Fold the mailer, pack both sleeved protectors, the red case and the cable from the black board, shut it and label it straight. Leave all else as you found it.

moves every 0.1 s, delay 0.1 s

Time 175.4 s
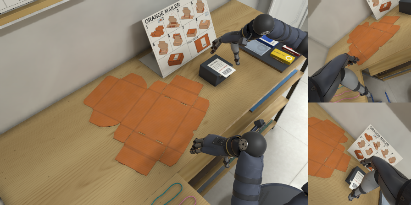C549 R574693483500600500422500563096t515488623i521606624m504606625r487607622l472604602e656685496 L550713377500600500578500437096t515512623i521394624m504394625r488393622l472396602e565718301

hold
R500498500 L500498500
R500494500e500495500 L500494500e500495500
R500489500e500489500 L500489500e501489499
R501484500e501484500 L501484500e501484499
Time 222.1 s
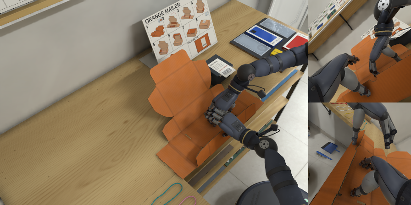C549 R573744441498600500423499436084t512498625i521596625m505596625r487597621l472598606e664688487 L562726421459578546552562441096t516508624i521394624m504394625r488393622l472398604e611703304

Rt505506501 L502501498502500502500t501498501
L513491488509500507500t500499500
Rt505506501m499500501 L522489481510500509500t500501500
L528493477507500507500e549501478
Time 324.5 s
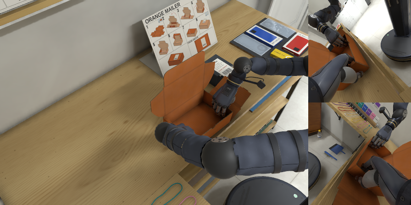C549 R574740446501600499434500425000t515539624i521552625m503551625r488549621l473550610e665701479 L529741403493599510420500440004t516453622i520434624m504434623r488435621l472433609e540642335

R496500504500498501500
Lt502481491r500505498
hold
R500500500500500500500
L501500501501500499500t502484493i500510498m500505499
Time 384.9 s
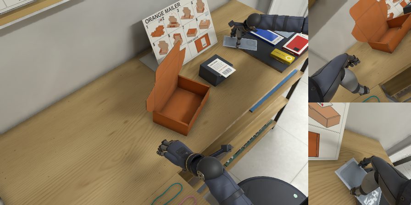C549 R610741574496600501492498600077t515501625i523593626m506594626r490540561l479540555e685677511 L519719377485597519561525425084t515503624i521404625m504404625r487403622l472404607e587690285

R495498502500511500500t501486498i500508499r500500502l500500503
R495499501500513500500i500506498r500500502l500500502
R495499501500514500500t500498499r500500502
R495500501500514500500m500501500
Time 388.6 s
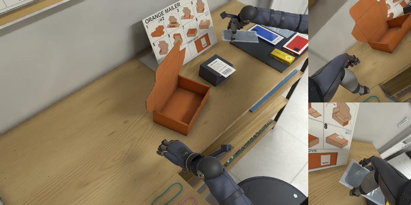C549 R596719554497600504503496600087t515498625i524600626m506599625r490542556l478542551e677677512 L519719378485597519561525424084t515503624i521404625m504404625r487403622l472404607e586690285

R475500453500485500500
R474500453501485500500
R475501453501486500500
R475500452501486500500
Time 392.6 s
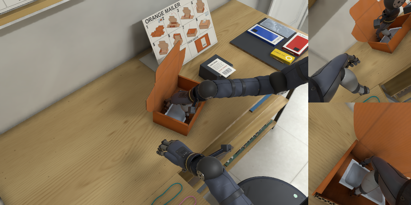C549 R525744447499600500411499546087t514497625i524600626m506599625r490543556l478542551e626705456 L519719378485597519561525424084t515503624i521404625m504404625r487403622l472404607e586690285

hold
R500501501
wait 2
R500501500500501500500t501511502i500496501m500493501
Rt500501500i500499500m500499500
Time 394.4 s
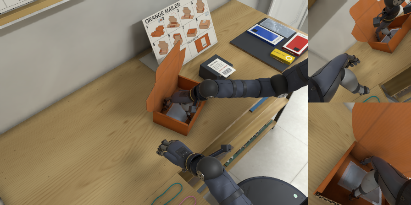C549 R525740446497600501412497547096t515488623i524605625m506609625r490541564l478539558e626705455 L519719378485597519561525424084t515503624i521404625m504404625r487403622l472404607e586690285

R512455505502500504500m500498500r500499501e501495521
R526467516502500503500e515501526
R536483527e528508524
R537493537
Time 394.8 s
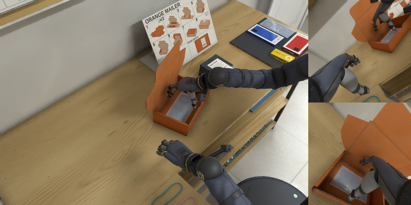C549 R531722449491599505412490546096t515487623i524605625m506607625r490540566l478539559e628704463 L519719377485597520561525425084t515503624i521404625m504404625r487403622l472404607e586690285

R534497542
R531499544
R531499543499500499500
R533499542
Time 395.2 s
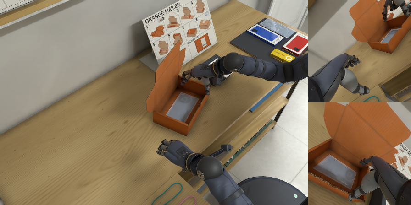C549 R546720467491599505412490546096t515487623i524605625m506607625r490540566l478539559e643707475 L519719378485597519561525424084t515503624i521404625m504404625r487403622l472404607e587690285

R536499540500501499500
R538499537
R541500534500502498500
R543500531
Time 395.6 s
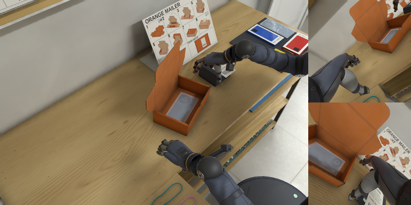C549 R561720485492600504412491547096t515487623i524605625m506607625r490540566l478539559e659706485 L519719378485597520561525424084t515503624i521404625m504404625r487403622l472404607e587690285

R544499529499502499500e548488518
R545499528499503499500
R546499527500503499500
R546499527500503499500
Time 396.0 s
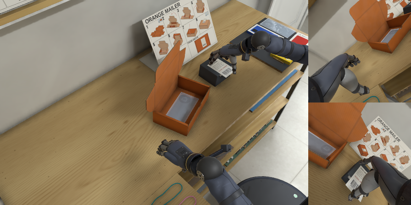C549 R580719498493600504414492550096t515487623i524605625m506607625r490540566l478539559e680701492 L519719378485597520561525424084t515503624i521404625m504404625r487403622l472404607e586690285

R545499527499503499500
R545500528
R545500528500502499500
R545499527500503499500
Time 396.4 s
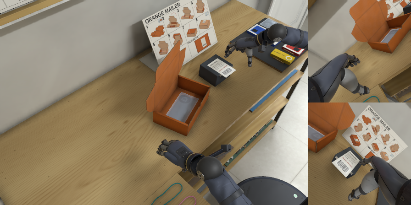C549 R600719510494600503416493553096t515487623i524605625m506607625r490540566l478539559e702691495 L519719378485597520561525424084t515503624i521404625m504404625r487403622l472404607e586690285

R546499527500503499500
R546500528500503499500
R546500528499503499500
R545499528499503499500
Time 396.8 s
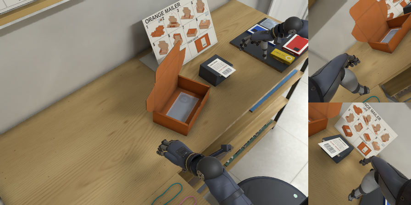C549 R620719522495600503418494557096t515487623i524605625m506607625r490540566l478539559e720683489 L519719378485597520561525424084t515503624i521404625m504404625r487403622l472404607e586690285

R545499528500503499500
R545500527500502499500
R546500527500502499500
R546499527500503499500
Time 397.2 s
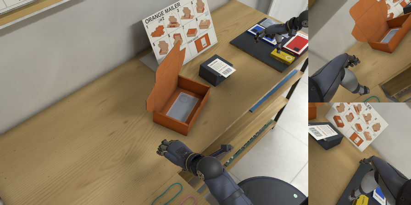C549 R640718535496600502420495560096t515487623i524605625m506607625r490540566l478539559e731679480 L519719378485597520561525424084t515503624i521404625m504404625r487403622l472404607e586690285

R545499528500503499500e507501487
R545500528500503499500e501509488
R545500527500503499500e500505492
R545499527499502499500e502498498
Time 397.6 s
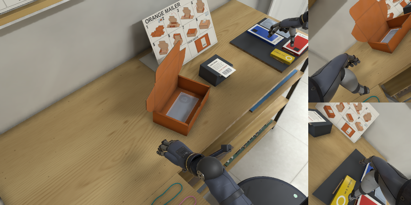C549 R660718547497600502423496563096t515487623i524605625m506607625r490540566l478539559e734680474 L519719378485597519561525424084t515503624i521404625m504404625r487403622l472404607e586690285

R546499527499502499500
R546499528500503499500
R545499528500503499500
R545499527500503498500
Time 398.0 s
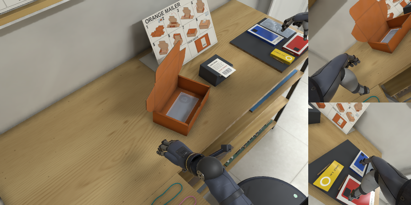C549 R680718559497600501425497566096t515487623i524605625m506607625r490540566l478539559e735678474 L519719378485597519561525424084t515503624i521404625m504404625r487403622l472404607e587690285

R536499522
R518500511
hold
hold
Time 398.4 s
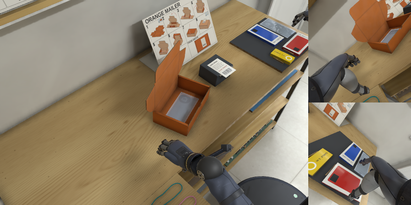C549 R695718568499600501427498568096t515487623i524605625m506607625r490540566l478539559e734676477 L519719378485597519561525424084t515503624i521404625m504404625r487403622l472404607e587690285

hold
hold
R499501506500509500500
R497502511500517500500
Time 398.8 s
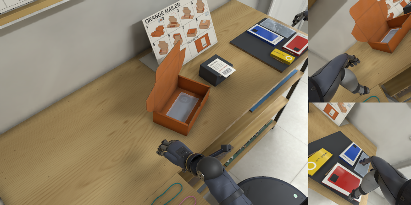C549 R694717568499600501427499568096t515487623i524605625m506607625r490540566l478539559e734676477 L519719378485597519561525424084t515503624i521404625m504404625r487403622l472404607e586690285

R495502513500519500500
R494502513500519500500
R495502513500519500500
R496502513500519500500
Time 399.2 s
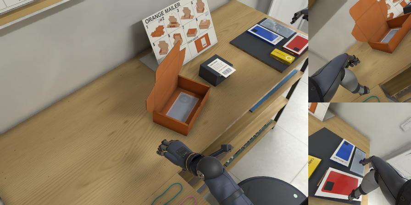C549 R693718573499600501448499585096t515487623i524605625m506607625r490540566l478539559e733677479 L519719378485597519561525424084t515503624i521404625m504404625r487403622l472404607e586690285

R496502513501520500500e495499509
R495502513501520500500
R495502513500519500500
R495502513500519500500
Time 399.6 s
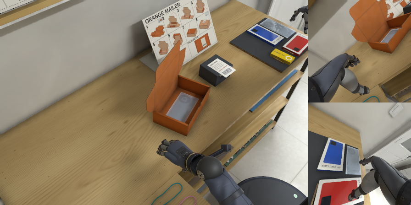C549 R691719579500600502475498597096t515487623i524605625m506607625r490540566l478539559e730677482 L519719378485597519561525424084t515503624i521404625m504404625r487403622l472404607e586690285

R496502513500520500500
R496502513500520500500
R496503513500519500500
R495502513500519499500
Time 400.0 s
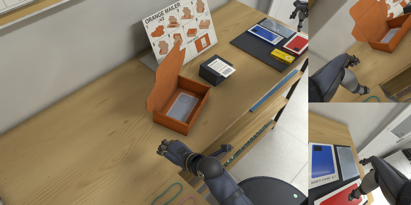C549 R689721585500600501505499600096t515487623i524605625m506607625r490540566l478539559e725678488 L519719378485597519561525424084t515503624i521404625m504404625r487403622l472404607e586690285

R495502513500519499500
R495502514500519500500
R495502513500519500500
R496502513500519500500e482492519
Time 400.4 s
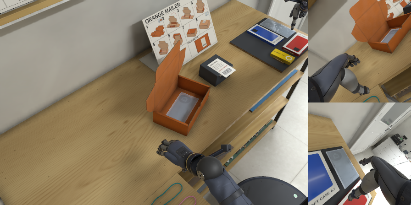C549 R687722591500600501533499594096t515487623i524605625m506607625r490540566l478539559e717677496 L519719378485597519561525424084t515503624i521404625m504404625r487403622l472404607e586690285

R496502513500520500500
R495502513500520500500
R495502513501519500500
R496502513500517500500
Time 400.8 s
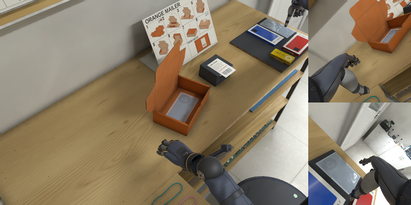C549 R685723597500600501560499580096t515487623i524605625m506607625r490540566l478539559e708674504 L519719378485597519561525425084t515503624i521404625m504404625r487403622l472404607e586690285

R498501508500511499500
hold
hold
hold
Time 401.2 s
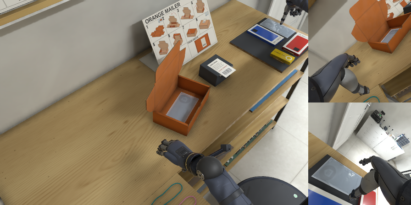C549 R684723600501600501573498569096t515487623i524605625m506607625r490540566l478539559e700673509 L519719378485597519561525424084t515503624i521404625m504404625r487403622l472404607e586690285

R499512501501500501500
R498524502501501502500
R498530503502501502500
R499528503502501502500
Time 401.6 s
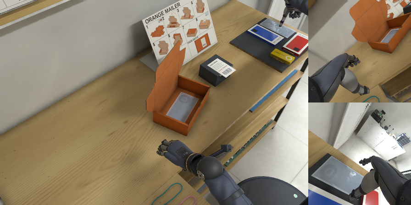C549 R683728600500600502573499568096t515487623i524605625m506607625r490540566l478539559e698675508 L519719378485597519561525424084t515503624i521404625m504404625r487403622l472404607e586690285

R500521501
R500513500
R500511500
R499511500
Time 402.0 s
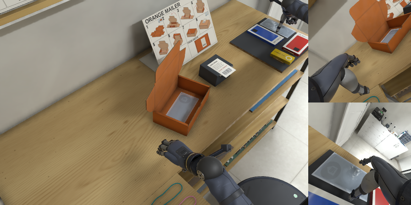C549 R683738601498600503574499568096t515487623i524605625m506607625r490540566l478539559e695678508 L519719378485597519561525424084t515503624i521404625m504404625r487403622l472404607e586690285

R500507499
hold
hold
R500499500
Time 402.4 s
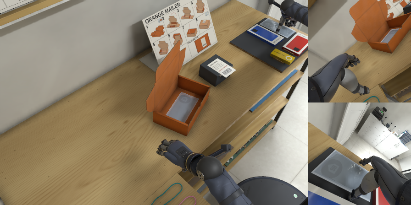C549 R683741601498600503573499568096t515487623i524605625m506607625r490540566l478539559e694680507 L519719378485597519561525424084t515503624i521404625m504404625r487403622l472404607e586690285

hold
hold
Rt500510502i500495501m500495500
R499499499i500495501
Rt500508501m500495500
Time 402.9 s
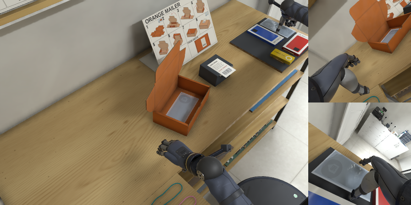C549 R683741601498600503573499568096t515489623i524603625m506606625r490540566l478539559e694680507 L519719378485597519561525424084t515503624i521404625m504404625r487403622l472404607e586690285

Rt499500500i500505499m500495500
Rm500495500
Rm500495500
R500499500t501506501i500502499m500499500
